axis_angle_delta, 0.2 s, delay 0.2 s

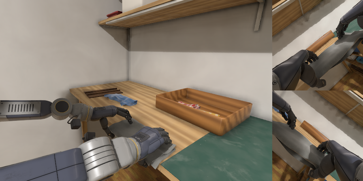R 473 -101 761, 54 13 -83, 81 20 55, 75, tips 15 2 124, 21 91 125, 4 92 125, -13 92 122, -27 93 107. L 463 80 761, 54 -14 -83, -81 20 -56, 75, tips 14 -2 124, 21 -92 125, 4 -92 125, -13 -92 122, -27 -90 109. Base. Camera 198 -392 1070, 56 78 -27, 81 -58 1

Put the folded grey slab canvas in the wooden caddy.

right position: 0.2 0.1 0.4; gripper: 6.8; thumb: 0.0 0.5 0.0; index: 0.0 -0.4 0.0; middle: 0.0 -0.5 0.0; ring: 0.0 -0.4 0.0; little: 0.0 -0.3 0.1
left position: 1.0 -0.2 0.3; rotation: -0.03 -1.00 -0.01 0.1; gripper: 6.8; thumb: 0.0 -0.4 0.0; index: 0.0 0.3 0.0; middle: 0.0 0.3 0.0; ring: 0.0 0.3 0.0; little: 0.0 -0.1 0.0
